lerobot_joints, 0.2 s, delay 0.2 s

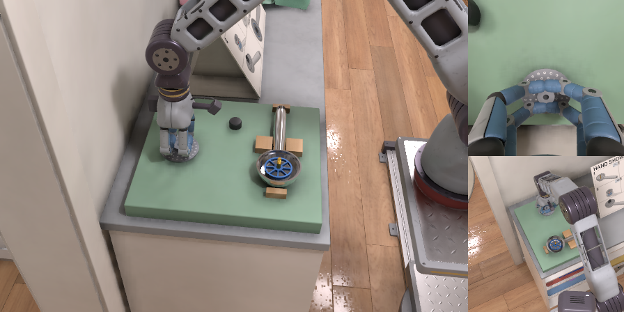R joints -1 36 98 0 46 -90, 868 5 42, -1 0 -100, -1 100 0, 0, tips 18 -7 130, 18 4 131, -18 4 130, -18 -4 130. Torso joints 391. Camera 686 746 785, 6 -70 -71, -99 -10 2
{"j1.pos": -0.6, "j2.pos": 36.4, "j3.pos": 98.1, "j4.pos": -0.3, "j5.pos": 45.8, "j6.pos": -89.7, "grip.pos": 0, "thumb_x.pos": 18.0, "thumb_y.pos": -6.8, "thumb_z.pos": 130.1, "index_x.pos": 18.4, "index_y.pos": 4.2, "index_z.pos": 130.6, "middle_x.pos": -18.4, "middle_y.pos": 4.2, "middle_z.pos": 130.4, "ring_x.pos": -18.4, "ring_y.pos": -4.1, "ring_z.pos": 130.4, "t1.pos": 391.4}

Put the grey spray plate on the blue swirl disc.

{"j1.pos": -1.3, "j2.pos": 29.8, "j3.pos": 102.7, "j4.pos": -0.3, "j5.pos": 47.8, "j6.pos": -88.9, "grip.pos": 0, "thumb_x.pos": 18.0, "thumb_y.pos": -1.8, "thumb_z.pos": 127.1, "index_x.pos": 18.4, "index_y.pos": -4.8, "index_z.pos": 125.6, "middle_x.pos": -18.4, "middle_y.pos": -4.8, "middle_z.pos": 125.4, "ring_x.pos": -18.4, "ring_y.pos": 4.9, "ring_z.pos": 125.4, "t1.pos": 391.5}
